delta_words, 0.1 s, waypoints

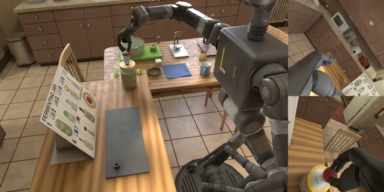R -134 567 1154, 1 100 -1, -91 2 42, 17, tips 15 30 125, 24 63 126, 7 62 126, -10 40 66, -21 39 60. L 156 479 312, -75 9 66, 63 -19 75, 96, tips 15 12 123, 21 -106 124, 4 -106 125, -13 -107 122, -28 -104 102. Base. Camera 1718, -3 62 78, 100 5 0

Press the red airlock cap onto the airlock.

R right 0 close 6t500505499i500497499m499497499r500500500l500500500 L right 0 B500499500
